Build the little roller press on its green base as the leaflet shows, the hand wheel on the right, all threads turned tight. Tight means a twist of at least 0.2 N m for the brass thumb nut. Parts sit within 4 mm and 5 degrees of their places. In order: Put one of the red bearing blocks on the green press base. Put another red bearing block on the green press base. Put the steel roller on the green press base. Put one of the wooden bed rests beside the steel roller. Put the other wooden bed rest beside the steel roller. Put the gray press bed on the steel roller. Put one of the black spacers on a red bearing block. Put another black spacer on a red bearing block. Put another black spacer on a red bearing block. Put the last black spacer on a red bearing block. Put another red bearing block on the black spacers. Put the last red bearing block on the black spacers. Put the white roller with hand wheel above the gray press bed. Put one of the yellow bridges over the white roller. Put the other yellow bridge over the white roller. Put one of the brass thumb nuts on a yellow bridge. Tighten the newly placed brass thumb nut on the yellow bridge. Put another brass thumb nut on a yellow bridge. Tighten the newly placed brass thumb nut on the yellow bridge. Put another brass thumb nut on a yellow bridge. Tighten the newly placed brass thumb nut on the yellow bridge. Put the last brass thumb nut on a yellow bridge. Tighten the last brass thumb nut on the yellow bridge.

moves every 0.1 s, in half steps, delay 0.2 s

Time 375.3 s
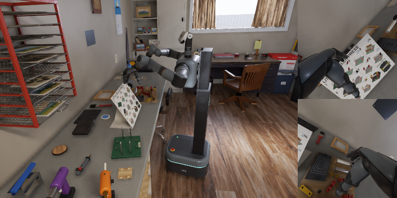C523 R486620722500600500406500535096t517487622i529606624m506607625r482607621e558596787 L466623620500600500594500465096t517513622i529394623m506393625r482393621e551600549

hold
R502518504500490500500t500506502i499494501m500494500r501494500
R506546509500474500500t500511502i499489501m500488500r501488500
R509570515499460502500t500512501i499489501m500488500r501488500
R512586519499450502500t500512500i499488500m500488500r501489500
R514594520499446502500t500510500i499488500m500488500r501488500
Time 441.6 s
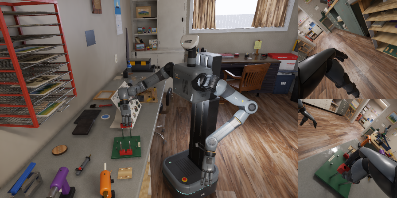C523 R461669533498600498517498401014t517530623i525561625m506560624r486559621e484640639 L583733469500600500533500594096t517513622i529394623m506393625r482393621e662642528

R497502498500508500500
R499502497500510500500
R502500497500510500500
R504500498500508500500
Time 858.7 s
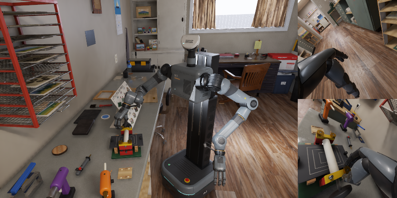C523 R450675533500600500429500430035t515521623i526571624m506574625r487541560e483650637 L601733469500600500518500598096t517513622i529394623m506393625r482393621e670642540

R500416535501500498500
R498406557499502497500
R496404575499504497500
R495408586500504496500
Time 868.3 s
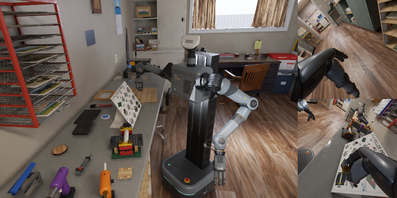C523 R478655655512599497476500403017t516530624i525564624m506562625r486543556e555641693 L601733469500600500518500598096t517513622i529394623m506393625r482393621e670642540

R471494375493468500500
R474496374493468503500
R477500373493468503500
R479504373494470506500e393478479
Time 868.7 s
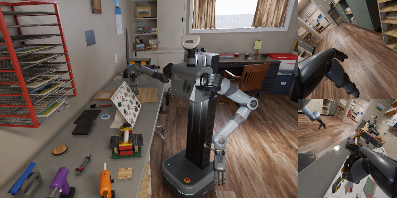C523 R471653624514599497506496400017t516530624i525564624m506562625r486543556e532640694 L601733469500600500518500598096t517513622i529394623m506393625r482393621e670642540

R481506374496472507500
R484508373496472507500
R485512371495472509500
R486514370495472509500
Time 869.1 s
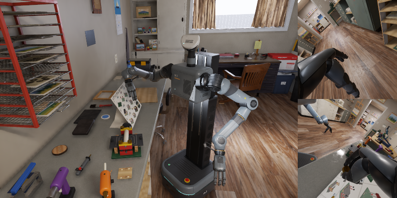C523 R467655596511599498528495404017t516530624i525564624m506562625r486543556e507634687 L601733469500600499518500598096t517513622i529394623m506393625r482393621e670642540

R488516371496472510500
R490518370498474511500
R495520370498482511500
R498524370498490508500
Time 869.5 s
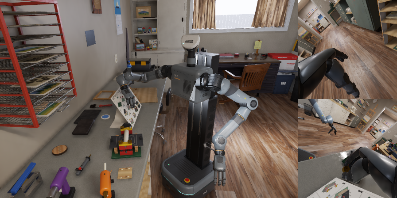C523 R464659569505600500547498412017t516530624i525564624m506562625r486543556e486633668 L601733469500600499518500598096t517513622i529394623m506393625r482393621e670642540

R499528371498498508500
R500532378499502506500
R503538396499502506500
R502540419
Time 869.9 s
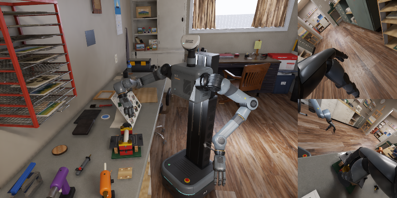C523 R463665545502600502548500412017t516530624i525564624m506562625r486543556e477637645 L601733469500600500518500598096t517513622i529394623m506393625r482393621e670642540

R504526455
R502508485
hold
R501500498
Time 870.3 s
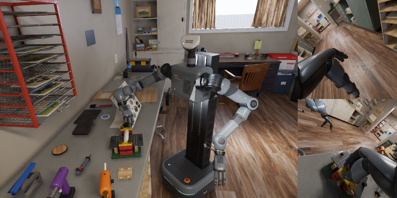C523 R463670534500600501548501412017t516530624i525564624m506562625r486543556e476639636 L601733469500600500518500598096t517513622i529394623m506393625r482393621e670642540

hold
hold
hold
R501500498
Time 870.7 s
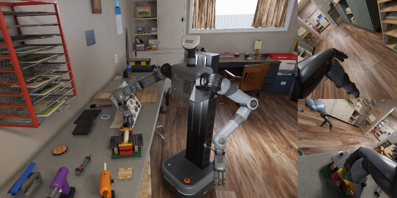C523 R463670534500600500548500412017t516530624i525564624m506562625r486543556e476640636 L601733469500600500518500598096t517513622i529394623m506393625r482393621e670642540

Rt505528489
hold
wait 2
R502502501
R503504502
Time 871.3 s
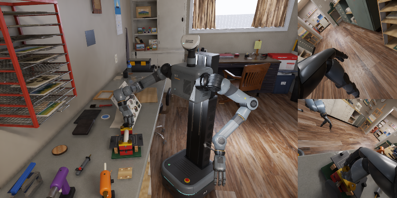C523 R463670534500600500548500412016t518530624i525564625m506561625r486543556e476640635 L601733469500600500518500598096t517513622i529394623m506393625r482393621e670642540

R502508501
R499508502
R500506500
R500504500t502527490
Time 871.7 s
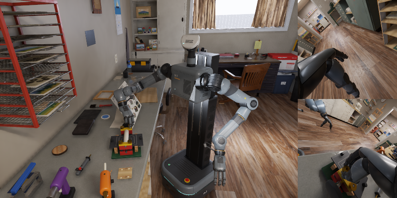C523 R463672534500600500548500412016t518530624i525564625m506561625r486543556e477640636 L601733469500600500518500598096t517513622i529394623m506393625r482393621e670642540

R500504500
R500506500
R500508500
R500508500
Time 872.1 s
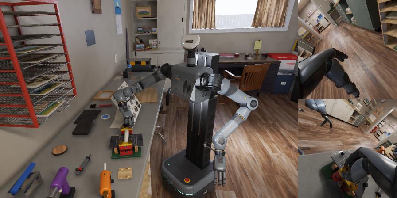C523 R463673534500600501548500412016t517530624i525564625m506561625r486543556e477641636 L601733469500600500518500598096t517513622i529394623m506393625r482393621e670642540

R500508500
R502506501
hold
R500500500
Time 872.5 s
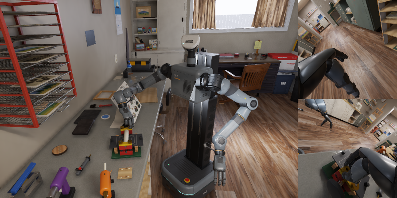C523 R463674534500600500548500412016t517529624i525564625m506561625r486543556e477641636 L601733469500600500518500598096t517513622i529394623m506393625r482393621e670642540

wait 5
Rt502525491i499486495m500488495
Rt501512497i499493498m500494498
Rt500499500i500501500m500501500
R502500501t500499500
Rt500499500i500502500m500502500
Rt500499500i500502500m500502500
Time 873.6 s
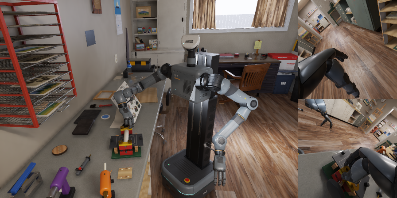C523 R463674534500600500548500412021t517527624i525565625m506563625r486543556e477641636 L601733469500600500518500598096t517513622i529394623m506393625r482393621e670642540

Rt500497500i500504500m500504500
R500500500t500494499i501506500m500508499r500498504
Rt500496500i500503500r500497506
Rt500499500m500504500r500498507
Rr500499506
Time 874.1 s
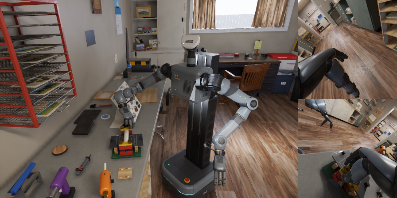C523 R463674534500600501548500412032t517522624i526571625m506570624r487541560e477641636 L601733469500600500518500598096t517513622i529394623m506393625r482393621e670642540

R516500493m500499501r500500504
R535498484m500499500r500500503
R539498479
R531498472
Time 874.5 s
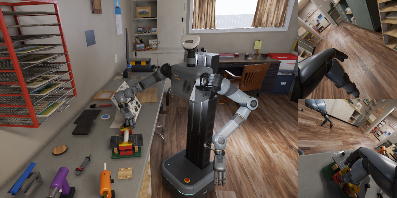C523 R467674533500600501548501412034t517520624i526570625m506571625r487540566e477642635 L601733469500600500518500598096t517513622i529394623m506393625r482393621e670642540

R516500465t500507499
R497500463t499508499
R478500470t497507498
R465500481t496504499
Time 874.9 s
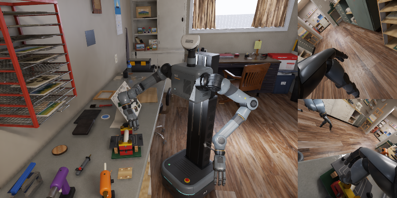C523 R471674526500600501548501412031t520523624i526570625m506570625r487540567e477642630 L601733469500600500518500598096t517513622i529394623m506393625r482393621e670642540

R462502498t496500499
R466502514t497497500
R481500528t499495501
R495502535t500492502
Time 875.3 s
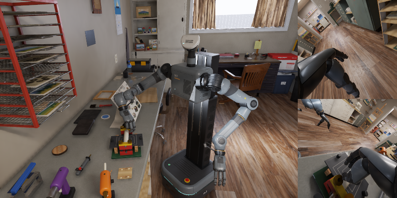C523 R464674525500600500548500412024t516530622i526570625m506570625r487540567e476641627 L601733469500600500518500598096t517513622i529394623m506393625r482393621e670642541

R510502537t502491502
R528502531t505491502 L499498502
R540502515t508495501
R541500494t508501501
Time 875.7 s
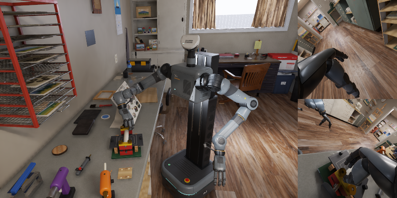C523 R464674532500600500548500412036t511518624i526570625m506570625r487540567e477641634 L600733469500600500518500598096t517513622i529394623m506393625r482393621e670642540

R531500477t506505500 L503502499
R515500467t503507500 L501502498
R495500466t500507499 L501500498
R479502473t498505499
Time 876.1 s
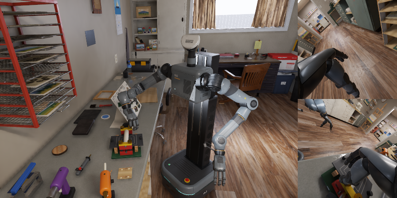C523 R471674528500600501548501412034t521519624i526570625m506570625r487540567e478643632 L601733469500600500518500598096t517513622i529394623m506393625r482393621e670642540

R467500485
R463502499t495500500 L497500501
R466502514t494497501
R475504529t494494501
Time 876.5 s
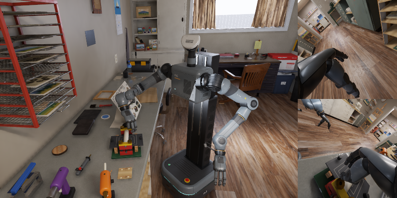C523 R466674524500600500548500412025t521529623i526570625m506570625r487540567e477641627 L601733469500600500518500598096t517513622i529394623m506393625r482393621e670642541

R491504537t496491501
R508504540t499489502
R525502532t502488502
R541502518t505493501
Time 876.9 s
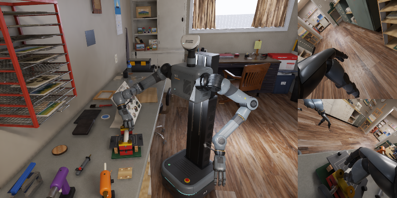C523 R463674529499600500548500412029t510525623i526570625m506570625r487540567e477641632 L601733469500600500518500598096t517513622i529394623m506393625r482393621e670642541

R542500497t508499500
R532500478t507504500
R515500467t506508500
R499500464t503511499 L501502498
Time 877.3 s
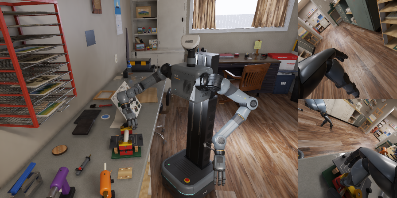C523 R470675530500600501548501412041t517512624i526570625m506570625r487540567e478643634 L600733470500600499518501598096t517513622i529394623m506393625r482393621e670642540

R483500471t499512499
R468500480t497509499
R462502498t496504500
R463502515t494500500
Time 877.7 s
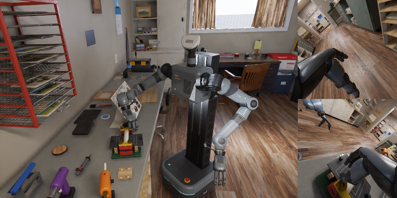C523 R468674524500600501548501412027t522527623i526570625m506570625r487540567e477642627 L601733469500600500518500598096t517513622i529394623m506393625r482393621e670642541

R475502529t494496501 L499498502
R493504538t495493501 L499498502
R509504538t498490502
R526504535t502487502 L499498502
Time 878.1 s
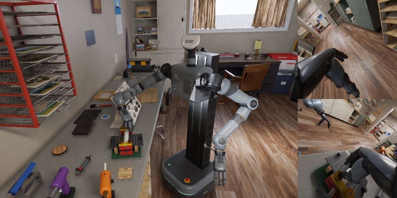C523 R463674527500600500548500412021t513533622i526570625m506570625r487540567e477641630 L601733469500600500517500598096t517513622i529394623m506393625r482393621e670642541

R539502521t504487502 L499498502
R545502504t508495501
R536500480t510503501 L504500500
R519500465t510507500
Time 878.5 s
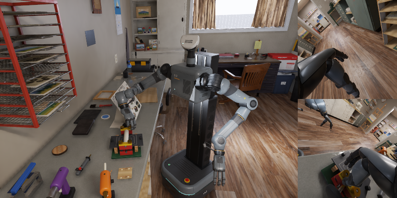C523 R469675532500600500548501412041t512512624i526570625m506570625r487540567e478643635 L600733470500600499518501598096t517513622i529394623m506393625r482393621e669643540

R500500462t507511500 L501502498
R483500466t501513499
R468500480t499510499
R462502498t497505499
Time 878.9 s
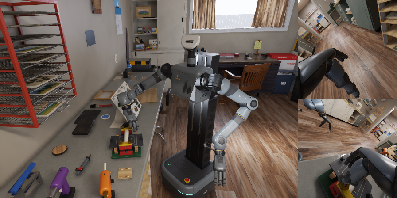C523 R469675525500600501548501412032t525522624i526570625m506570625r487540567e477642628 L601733470500600500518500598096t517513622i529394623m506393625r482393621e670642541

R466502517t496501500
R477502530t494497500
R492502540t493492501 L497498501
R507504542t496487502
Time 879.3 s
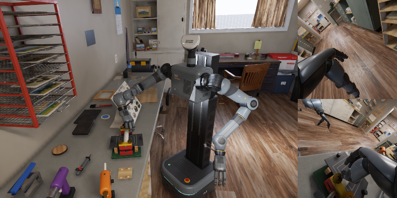C523 R463674526500600500548500412018t519535621i526570625m506570625r487540567e477641628 L601733469500600500517500598096t517513622i529394623m506393625r482393621e670642541

R520504536t499482504
R533506527t500477505
R537506516t505473506 L500496504
R536506503t510471506
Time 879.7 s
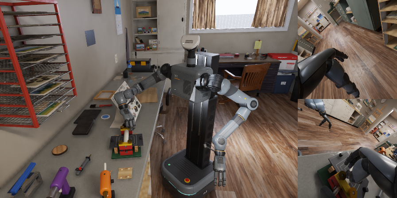C523 R466674529499600499549500413015t505539618i526570625m506570625r487540567e477642633 L601733469500600500517500598096t517513622i529394623m506393625r482393621e670643541

R523506493t515471506
R500506484t514472504
R476508481t511476501
R463508484t507481500 L500500500
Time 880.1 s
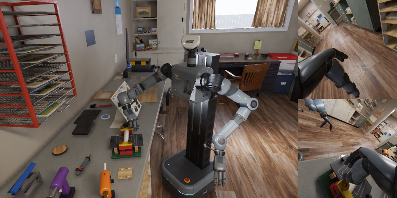C523 R470674525500600500548500412033t521521624i526570625m506570625r487540567e478643630 L601733470500600500518501598096t517513622i529394623m506393625r482393621e670643540

R460508501t503483500
R458508519t496485500
R463508534t491484500 L499498502
R473508544t486480501 L496498502
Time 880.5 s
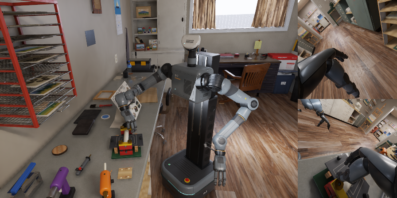C523 R466674524501600500547500412027t535527623i526570625m506570625r487540567e477642627 L601733469500600500518500598096t517513622i529394623m506393625r482393621e670642541

R486508546t484474502
R500508542t483469503 L495496501
R509508527t482467502 L495496501
R522506502t485481498
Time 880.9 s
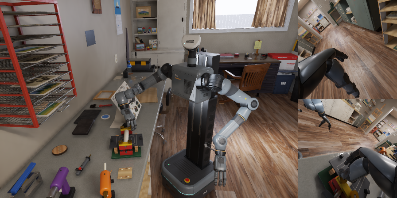C523 R467674531500600500547501412036t526518624i526570625m506570625r487540567e478642634 L601733469500600500518500598096t517513622i529394623m506393625r482393621e670642541

R528502477t496511500 L501502498
R520500463500498500500t502520500 L507502500
R500498462t504520500
R481498465t501522499 L500500500
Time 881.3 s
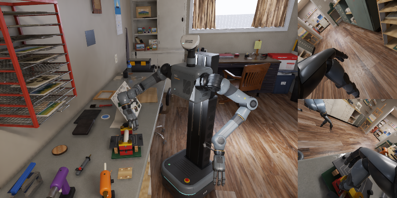C523 R471675529500600501547501412049t517504624i526570625m506570625r487540567e478643632 L601733469500600500518500598096t517513622i529394623m506393625r482393621e670642540

R463500475t496518498
R454502491t492511498
R465502516t496502500
R475500537t499496501 L496498502
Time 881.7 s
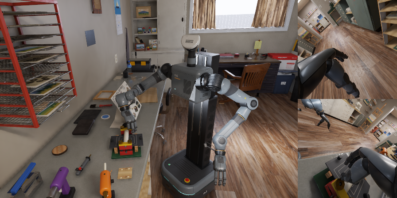C523 R465675523500600501548500412025t518528623i526570625m506570625r487540567e477642626 L601733469500600500518500598096t517513622i529394623m506393625r482393621e670642541

R492500547t500494501
R506500551t502491501
R511502540t504493501
R510500518t505497501
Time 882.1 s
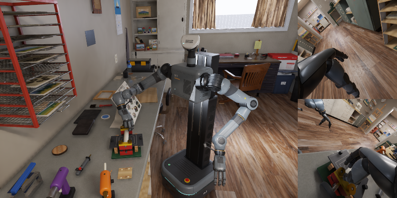C523 R463675533500600500548500412031t515523623i526570625m506570625r487540567e477642634 L601733469500600500518500598096t517513622i529394623m506393625r482393621e670643541

Rt501500500
hold
Rt499502500
hold
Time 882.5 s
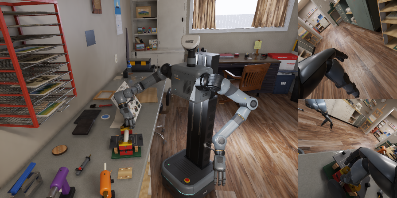C523 R464675534500600500548500412032t517522624i526570625m506570625r487540567e478642636 L601733469500600500518500598096t517513622i529394623m506393625r482393621e670643541

hold
R499498502
hold
hold
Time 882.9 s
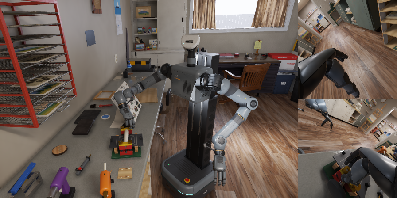C523 R464675534500600500548500412031t517523624i526570625m506570625r487540567e478642636 L601733469500600500518500598096t517513622i529394623m506393625r482393621e670643541

Rt500502500i500499500m500499500
R500500500500502500500t500506500i500495500m500495500
R500500500500504500500
R502500501500504500500t500505500i500495500m500495500
Ri499495500m500495500
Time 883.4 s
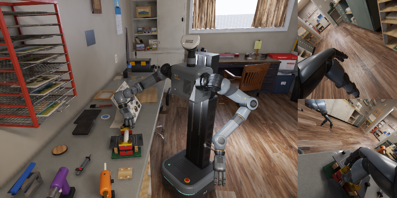C523 R463675534500600500547500412023t517527624i525567625m506567625r487540567e478642637 L601733469500600500518500598096t517513622i529394623m506393625r482393621e670643541

R500500500500502500500t500500499i499495500m500499500
Rt500504499i500498499m500498499
R499500502500502500500t502517495i499493497m500493496r500500498
R499500502500504500500t503525492i499489496m500489495r500500497
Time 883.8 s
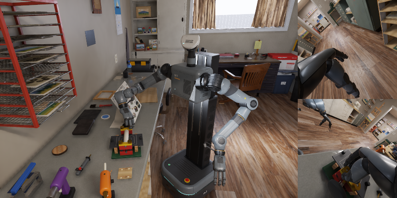C523 R464675534500600500545500411020t516528624i525564625m506565625r487540567e478642637 L601733469500600500518500598096t517513622i529394623m506393625r482393621e670643541

R500500500500518500500
R500498500500540500500r500500497
R500498500500552500500r500500497
R500498500500554500500t503523492m500489496
